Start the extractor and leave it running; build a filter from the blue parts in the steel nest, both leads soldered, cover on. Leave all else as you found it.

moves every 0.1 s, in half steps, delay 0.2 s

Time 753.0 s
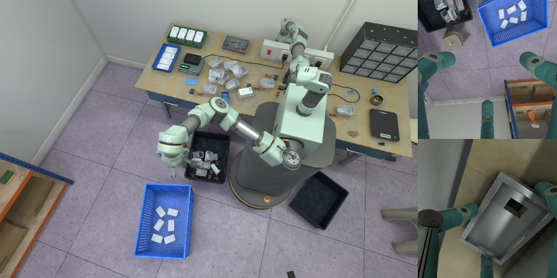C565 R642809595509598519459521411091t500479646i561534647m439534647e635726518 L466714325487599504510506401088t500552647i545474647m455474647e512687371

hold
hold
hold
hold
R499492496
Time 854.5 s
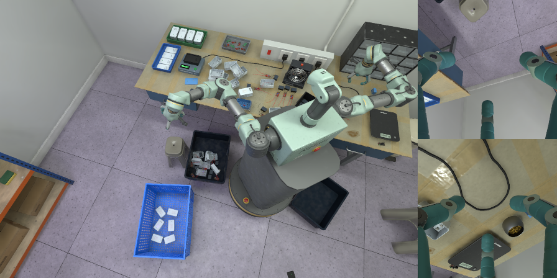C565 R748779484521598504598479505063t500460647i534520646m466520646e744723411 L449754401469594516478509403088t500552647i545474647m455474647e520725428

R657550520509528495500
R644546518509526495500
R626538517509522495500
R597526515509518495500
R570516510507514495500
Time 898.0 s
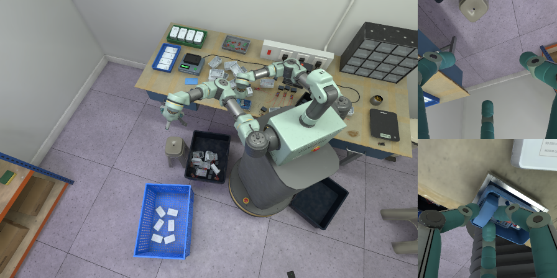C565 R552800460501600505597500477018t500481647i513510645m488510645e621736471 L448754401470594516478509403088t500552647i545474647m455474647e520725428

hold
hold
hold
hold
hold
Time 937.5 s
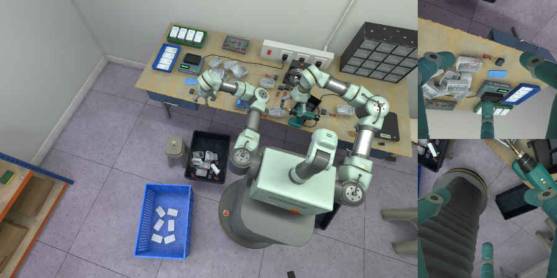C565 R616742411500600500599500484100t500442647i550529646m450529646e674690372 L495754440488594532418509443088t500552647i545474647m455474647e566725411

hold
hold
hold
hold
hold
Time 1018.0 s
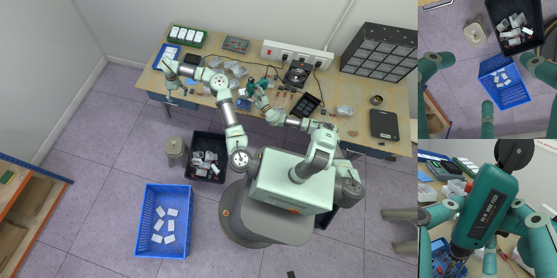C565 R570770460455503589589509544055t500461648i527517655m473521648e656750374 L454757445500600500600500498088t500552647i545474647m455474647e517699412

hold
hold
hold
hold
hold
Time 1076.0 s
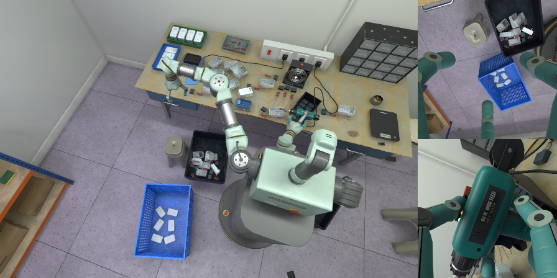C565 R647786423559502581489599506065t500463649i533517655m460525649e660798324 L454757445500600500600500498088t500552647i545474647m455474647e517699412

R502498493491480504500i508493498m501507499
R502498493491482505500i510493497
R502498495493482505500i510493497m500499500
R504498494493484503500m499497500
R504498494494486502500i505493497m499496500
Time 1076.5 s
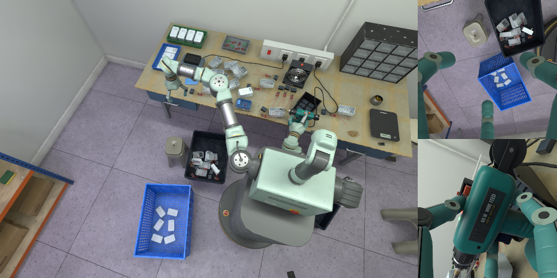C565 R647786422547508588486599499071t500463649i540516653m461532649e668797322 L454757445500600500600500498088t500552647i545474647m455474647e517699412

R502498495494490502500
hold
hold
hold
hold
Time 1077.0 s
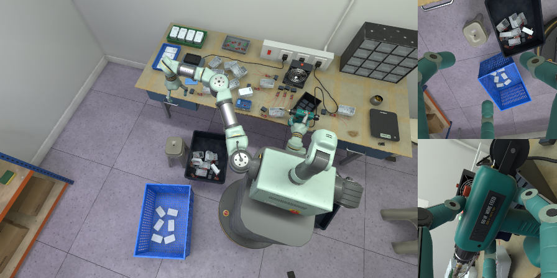C565 R647786421541511591484599495071t500463649i542516651m460528649e672796321 L454757445500600500600500498088t500552647i545474647m455474647e516699412

hold
hold
hold
hold
hold
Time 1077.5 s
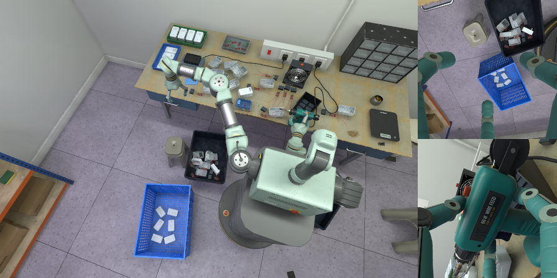C565 R647786421541511591484599495071t500463649i542516651m460528649e672796321 L454757445500600500600500498088t500552647i545474647m455474647e516699412

hold
hold
hold
hold
hold
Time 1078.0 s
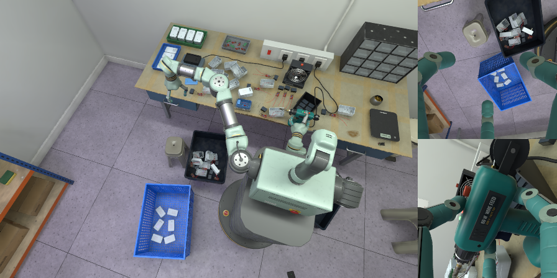C565 R647786421541511591484599495071t500463649i542516651m460528649e672796321 L454757445500600500600500498088t500552647i545474647m455474647e517699412

hold
hold
hold
hold
hold
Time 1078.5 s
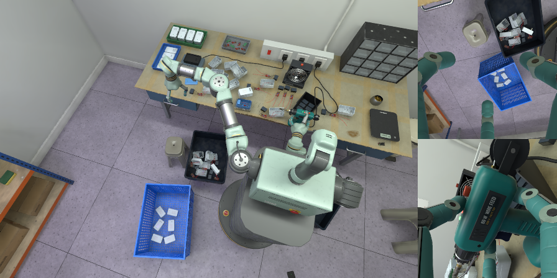C565 R647786421541511591484599495071t500463649i542516651m460528649e672796321 L454757445500600500600500498088t500552647i545474647m455474647e517699412

hold
hold
R504500499499500498500t500504499i501497499
Rt500501500i500499500
Rt500499500i501501500m499501500
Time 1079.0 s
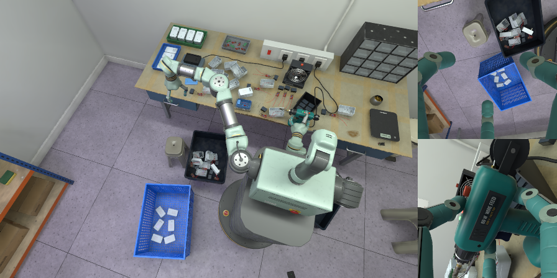C565 R647786421541511591484599495072t500463649i542516651m460528649e672796321 L454757445500600500600500498088t500552647i545474647m455474647e517699412

Rt500498500i503501500m497502500
Rt500497499i504502499m496502500
Rt500491499i506505498m493503500
Rt500484498i508510497m486505499
Rt500487498i505509497m487504498
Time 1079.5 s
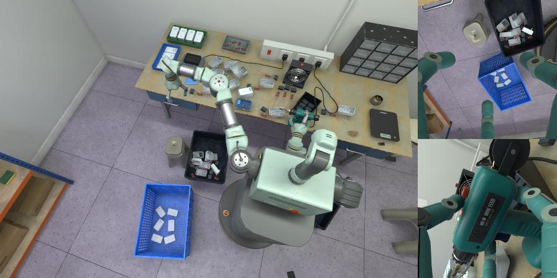C565 R647786421541511590485599495078t500459648i545517650m457530649e673796321 L454757445500600500600500498088t500552647i545474647m455474647e517699412

Rt500493499i501506498m492501498
Rt500499500i498502499m499498499
Rt500501500i498501499m503497499
Rm504496500
Ri499500500m505496500
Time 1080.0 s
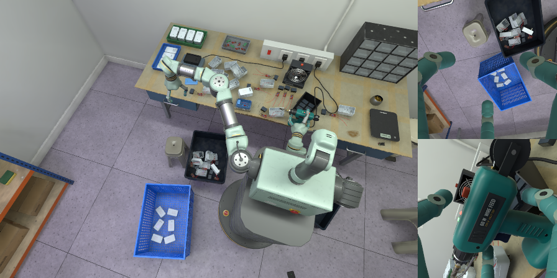C565 R647786421541511590485599495100t500445647i548527647m446532647e673796321 L454757445500600500600500498088t500552647i545474647m455474647e517699412

Ri499500500m506496500
hold
hold
Rm501500500
hold
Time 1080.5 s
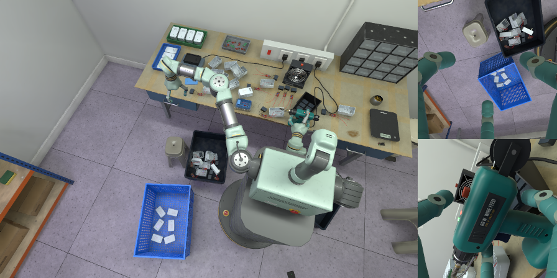C565 R647786421541511590485599495093t500446647i547527647m453527647e673796321 L454757445500600500600500498088t500552647i545474647m455474647e516699412

hold
hold
hold
hold
hold
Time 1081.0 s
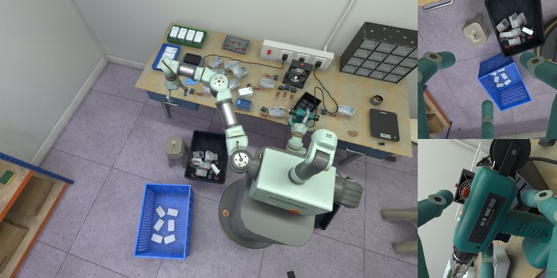C565 R647786421541511590485599495092t500446647i547527647m453527647e673796321 L454757445500600500600500498088t500552647i545474647m455474647e516699412

hold
hold
hold
hold
hold
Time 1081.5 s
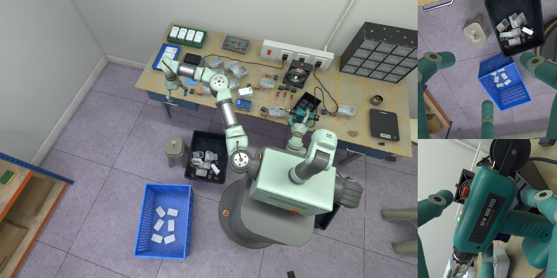C565 R647786421541511590485599495092t500446647i547527647m453527647e673796321 L454757445500600500600500498088t500552647i545474647m455474647e516699412

hold
hold
hold
hold
R501498497499498498500
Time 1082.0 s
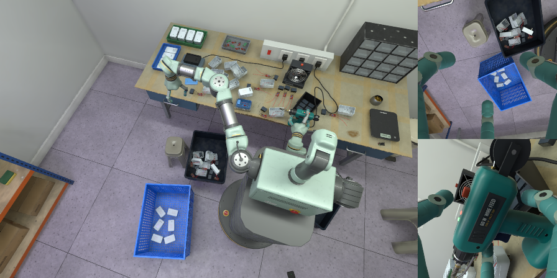C565 R647786421541511590485599495092t500446647i547527647m453527647e673796321 L454757445500600500600500498088t500552647i545474647m455474647e516699412

R501498497501494497500
R501500497502490495500
R501500497502488495500
R501502497502486495500
R499502498502484495500
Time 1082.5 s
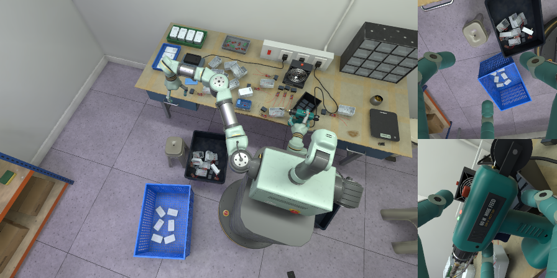C565 R647786421538510592487599495092t500446647i547527647m453527647e676794320 L454757445500600500600500498088t500552647i545474647m455474647e517699412

R501502497502486495500
R499502498502488495500
hold
hold
hold
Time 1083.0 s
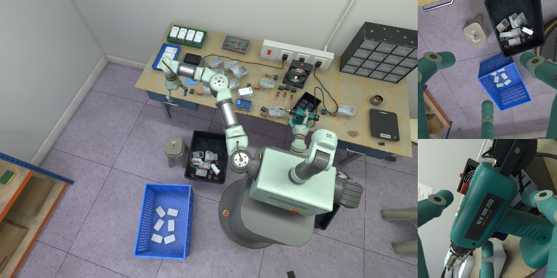C565 R647787422530507595491599495092t500446647i547527647m453527647e682792319 L454757445500600500600500498088t500552647i545474647m455474647e516699412

hold
hold
hold
Rt500511500i490495500m505497500
Rt500520500i482490500
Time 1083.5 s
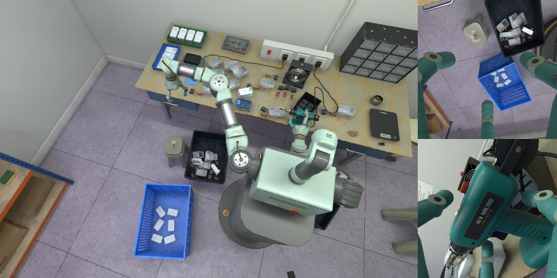C565 R647787422529507595491600495092t500446647i547527647m453527647e682792319 L454757445500600500600500498088t500552647i545474647m455474647e516699412

Ri482490500
Ri484490500
R501500497t500514498
Rt500520497i490494499
Rt500524495i487492497
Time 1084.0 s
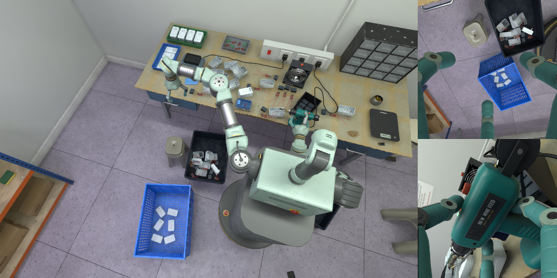C565 R647787422530507595492600496066t500460647i529517648m458525647e682792319 L454757445500600500600500498088t500552647i545474647m455474647e516699412

Rt500527493
Rt500528490
Rt500529488
Rt500528487m500499500
hold
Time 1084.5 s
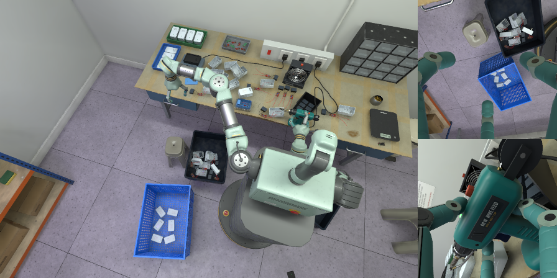C565 R647786422530506595492600496063t500465648i528520648m458525647e682792319 L454757445500600500600500498088t500552647i545474647m455474647e516699412

hold
hold
hold
hold
hold
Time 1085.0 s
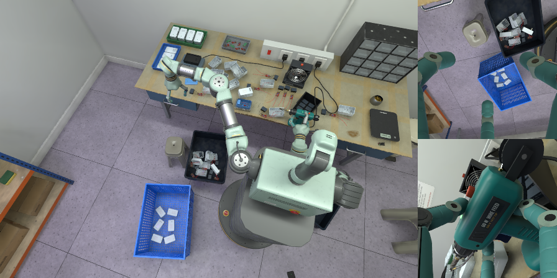C565 R647785422530506595492600496063t500466647i527521648m458526647e682791320 L454757445500600500600500498088t500552647i545474647m455474647e516699412

hold
hold
hold
hold
hold
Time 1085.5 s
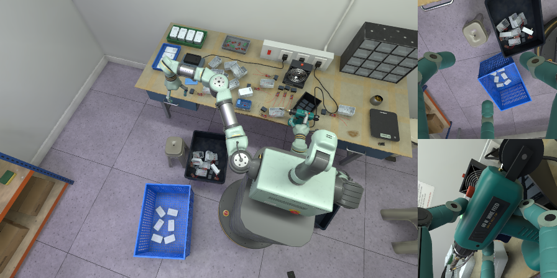C565 R647785422530506595492600496063t500466647i527521648m458526647e682792320 L454757445500600500600500498088t500552647i545474647m455474647e516699412

hold
hold
hold
hold
hold
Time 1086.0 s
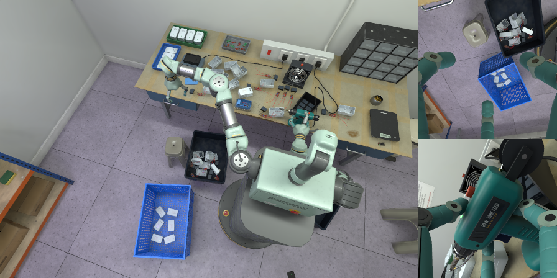C565 R647785422530506595492600496063t500466647i527521648m458526647e682792320 L454757445500600500600500498088t500552647i545474647m455474647e516699412

hold
R499506498
R499500498
R499490498
R499480498
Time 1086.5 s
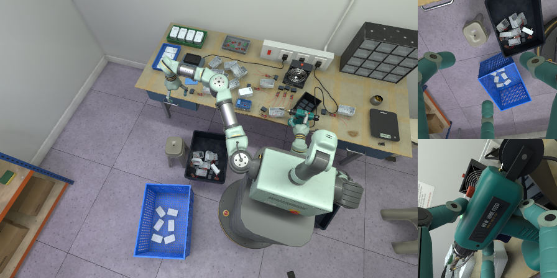C565 R647785422530507595492600496063t500466647i527521648m458526647e682792320 L454757445500600500600500498088t500552647i545474647m455474647e516699412

R499476498t500498501
R499476498t500494502m501492500
R501480497t500491503m502488499
Rt500495502m504488499
R501490497t500502500m507491499
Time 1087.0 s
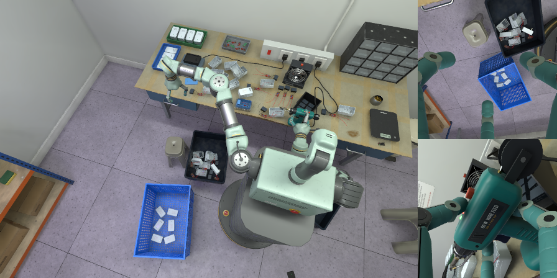C565 R647782422530508595491599495064t500461648i524518648m455523647e682791320 L454757445500600500600500498088t500552647i545474647m455474647e516699412

Rt500510498m510496500
hold
hold
Rt500511497m503507500
Rt500515495m504509499
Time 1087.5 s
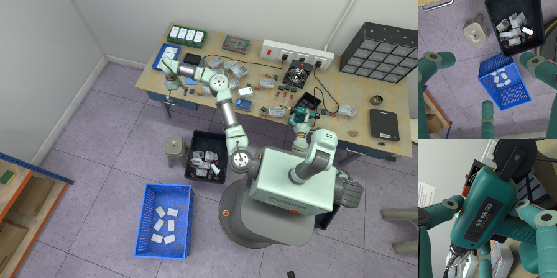C565 R647782422530507595491600495062t500461648i524517648m456521647e682791321 L454757445500600500600500498088t500552647i545474647m455474647e516699412

Rt500518493m505510498
Rt500519493m504504498
Rm501497499
Rt500514496m497488500
hold
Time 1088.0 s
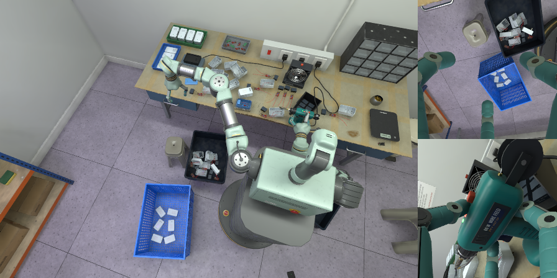C565 R647782422530507595491600495062t500470645i525524649m461533645e682791321 L454757445500600500600500498088t500552647i545474647m455474647e516699412

Rt500495502m497490501
Rt500494503m498487502
R501490497t500494503m498485502
R501482497500498500500t500500501m500487501
R499464498499498498500t500508499m502494500
